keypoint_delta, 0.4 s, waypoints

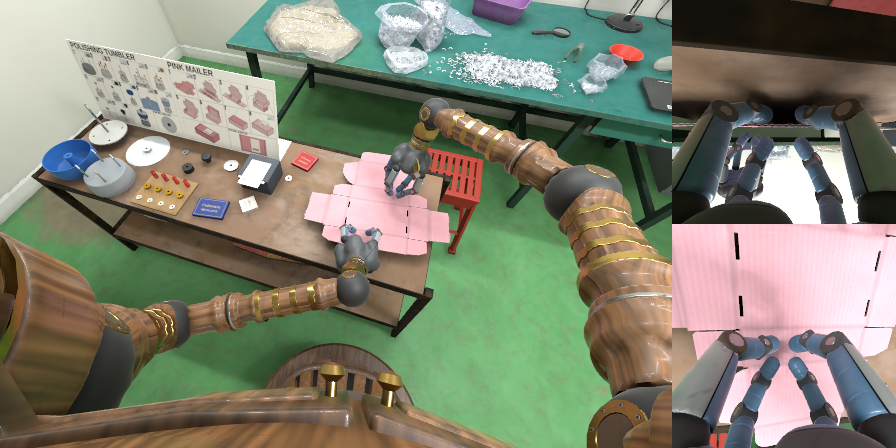R 205 798 622, -24 95 -20, -60 2 80, 24, tips 0 -21 179, 22 0 179, 0 22 178, -22 0 179. L 74 813 436, 13 62 78, -77 56 -31, 47, tips 0 33 179, 33 0 179, 0 -34 179, -34 0 179. Base. Camera 855, 0 85 52, 100 0 0

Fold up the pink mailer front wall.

R492540500501500498495499506i500501499m500500500r499500500 L499488504497501500504496502t500500500m500500500r500500500 B500500500
